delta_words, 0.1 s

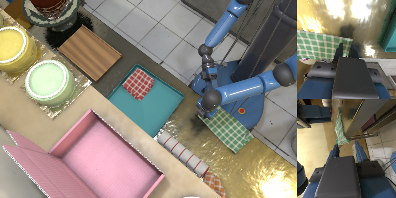R 270 1247 462, 16 30 -94, -20 94 26, 51. L 207 1210 337, 1 100 -1, -63 1 78, 23. Base. Camera 2078, -5 94 33, 100 5 0

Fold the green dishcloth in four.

L right 2 down 9 near 2 tipaway 0 open 4
